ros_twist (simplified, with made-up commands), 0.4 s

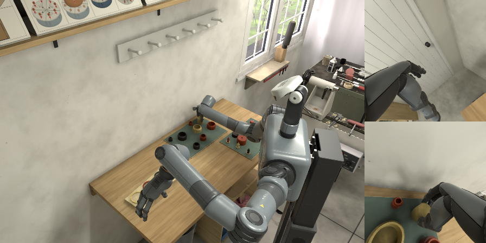R 499 -641 930, -1 -1 -100, 42 -91 1, 34, tips 15 21 123, 26 70 124, 6 71 124, -14 43 56. L 505 342 1231, 1 -1 -100, -56 -83 1, 96, tips 17 13 122, 29 -106 123, 6 -107 125, -18 -107 121. Camera 237 1043 2169, 18 -78 -60, -97 -24 2

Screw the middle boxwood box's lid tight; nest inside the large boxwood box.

right_twist: {linear: {x: 0.000, y: -0.001, z: -0.007}, angular: {x: 0.00, y: -0.01, z: -0.58}}
right_gripper: {position: 0.019}
right_thumb: {thumb_x: -0.004, thumb_y: 0.002, thumb_z: -0.003}
right_index: {index_x: 0.000, index_y: 0.000, index_z: 0.000}
right_middle: {middle_x: 0.000, middle_y: -0.003, middle_z: 0.000}
right_ring: {ring_x: 0.000, ring_y: 0.000, ring_z: 0.000}
left_twist: {linear: {x: 0.000, y: -0.001, z: 0.000}, angular: {x: 0.00, y: 0.00, z: 0.00}}
left_gripper: {position: 0.096}
left_thumb: {thumb_x: 0.000, thumb_y: 0.000, thumb_z: 0.000}
left_index: {index_x: 0.000, index_y: 0.000, index_z: 0.000}
left_middle: {middle_x: 0.000, middle_y: 0.000, middle_z: 0.000}
left_ring: {ring_x: 0.000, ring_y: 0.000, ring_z: 0.000}
